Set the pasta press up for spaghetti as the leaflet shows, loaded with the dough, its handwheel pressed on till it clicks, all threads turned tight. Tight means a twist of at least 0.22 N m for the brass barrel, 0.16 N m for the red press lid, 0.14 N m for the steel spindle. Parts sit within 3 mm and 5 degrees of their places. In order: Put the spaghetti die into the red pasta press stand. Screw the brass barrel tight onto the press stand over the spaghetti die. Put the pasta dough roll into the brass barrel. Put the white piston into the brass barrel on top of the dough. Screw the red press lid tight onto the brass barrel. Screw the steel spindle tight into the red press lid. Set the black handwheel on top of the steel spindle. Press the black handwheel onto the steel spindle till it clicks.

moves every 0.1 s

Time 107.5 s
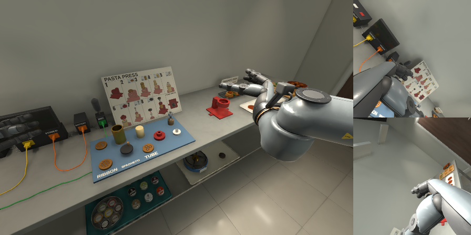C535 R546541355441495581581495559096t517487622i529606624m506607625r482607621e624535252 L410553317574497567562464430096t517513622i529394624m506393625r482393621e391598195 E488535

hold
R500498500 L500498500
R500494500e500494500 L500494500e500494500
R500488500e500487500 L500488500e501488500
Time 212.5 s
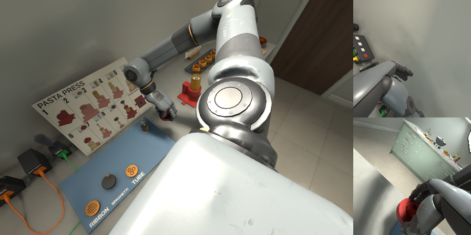C555 R490631349499600500584500445052t517513624i527582624m506581624r487542557e538537353 L373547232507497600593464493096t517513622i529394623m506393625r482393621e445591131 E444555

R533480539501492499500
R532481540501492499500
R531481540500493500500
R531482541500493500500
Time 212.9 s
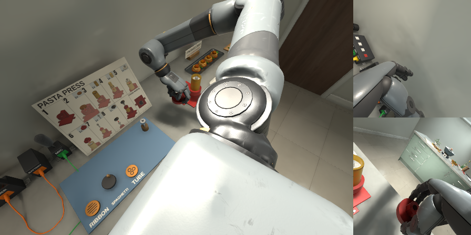C555 R505623366499600500590500456052t517513624i527582624m506581624r487542557e549532349 L373547232507497600593464493096t517513622i529394623m506393625r482393621e445591131 E444555

R531483542501493499500
R530485543501494499500
R528486543501494500500
R526489541500495500500
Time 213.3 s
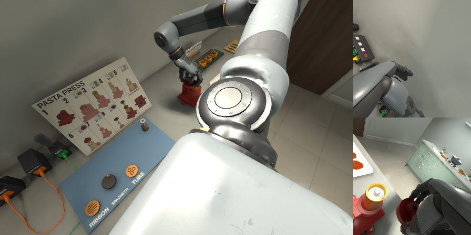C555 R518616385499600500594500465052t517513624i527582624m506581624r487542557e554530346 L373547232507497600593464493096t517513622i529394623m506393625r482393621e445591131 E444555

R524494537500496499500
R518501530501496499500
R512506521501497500500
R506506510501498500500
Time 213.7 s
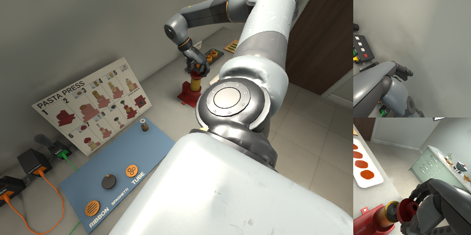C555 R526616398500600499595500470052t517513624i527582624m506581624r487542557e553531347 L373547232507497600593464493096t517513622i529394623m506393625r482393621e445591131 E444555

hold
hold
hold
hold
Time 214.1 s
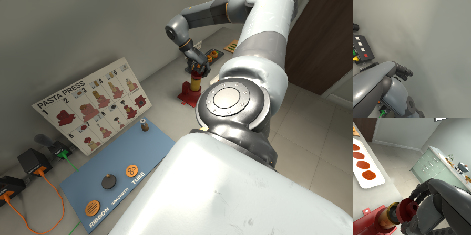C555 R527617399500600500596500471052t517513624i527582624m506581624r487542557e553531347 L373547232507497600593464493096t517513622i529394623m506393625r482393621e445591131 E444555

hold
R500500501
R500501503
R500502504
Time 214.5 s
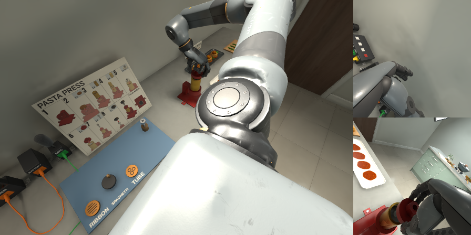C555 R527617400500600500596500471052t517513624i527582624m506581624r487542557e553531347 L373547232507497600593464493096t517513622i529394624m506393625r482393621e445591131 E444555

R501503504
R501503504
R501503504
R500504503
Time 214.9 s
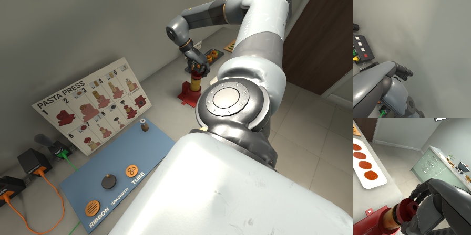C555 R527619402500600500596500471052t517513624i527582624m506581624r487542557e551532348 L373547232507497600593464493096t517513622i529394624m506393625r482393621e445591131 E444555

R500504502
R501504502
R501505502
R500505502
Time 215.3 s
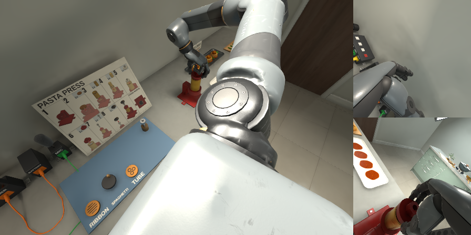C555 R527621403500600500596500471052t517513624i527582624m506581624r487542557e550533349 L373547232507497600593464493096t517513622i529394623m506393625r482393621e445591131 E444555

R500504501
R500503500
R500504500
R500505500
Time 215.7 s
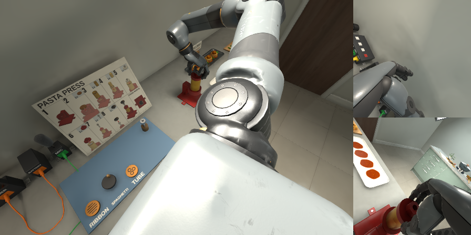C555 R527623403500600500596500471052t517512624i527581624m506580624r487542557e549534349 L373547232507497600593464493096t517513622i529394623m506393625r482393621e445591131 E444555

R500505500
R500499500
R500499500
hold
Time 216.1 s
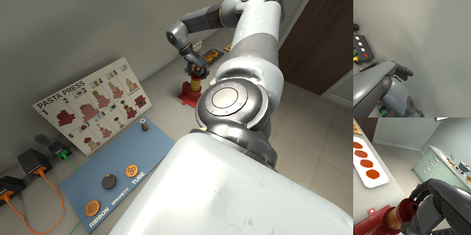C555 R527623403501600500596499471052t517512624i527581624m506580624r487542557e549535349 L373547232507497600593464493096t517513622i529394623m506393625r482393621e446591131 E444555

hold
hold
hold
R500500500500508501500
R500500500500517502500t500513498m500496500r500501500
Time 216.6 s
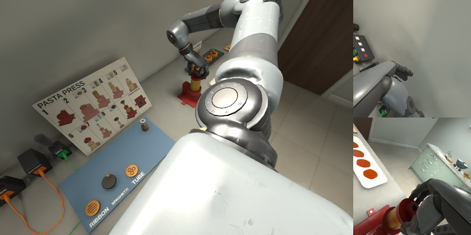C555 R527623403500600500593500463052t517512624i527581624m506580624r487542557e548535350 L373547232507497600593464493096t517513622i529394623m506393625r482393621e445591131 E444555

R500500500500531501500
R500500500500544501500t500512499i500494500
R500500500500549501500t501511499
R500500500500550501500
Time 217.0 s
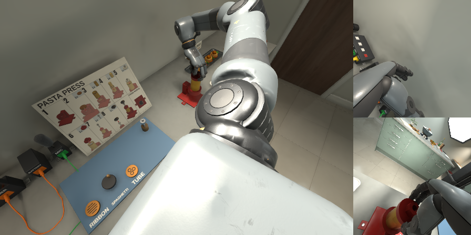C555 R527623403500600500551500414052t516512624i527581624m506580624r486543557e544541352 L373547232507497600593464493096t517513622i529394623m506393625r482393621e446591131 E444555

R500500500500550501500
R500500500500550501500
R500500500501550501500
R500500500501550500500
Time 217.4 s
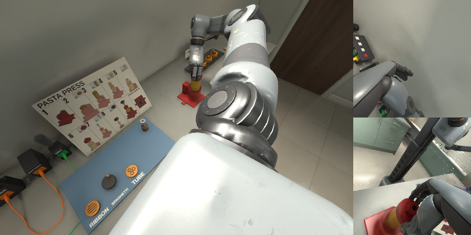C555 R527623404500600500476500403052t516512624i527581625m506580624r486543557e547546351 L373547232507497600593464493096t517513622i529394623m506393625r482393621e445591131 E444555

R501500500500550500500
R501500500500550501500
R501500499501550501500
R500500499501550500500
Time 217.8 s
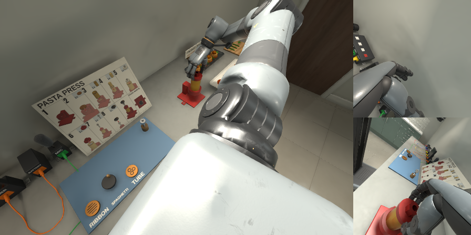C555 R528624404500600500416500446052t516512624i527581625m506580625r486543557e558539346 L373547232507497600593464493096t517513622i529394623m506393625r482393621e445591131 E444555

R500500499500550500500
R500500500500550500500
R500500500501550500500e517467475
R500500499501551500500
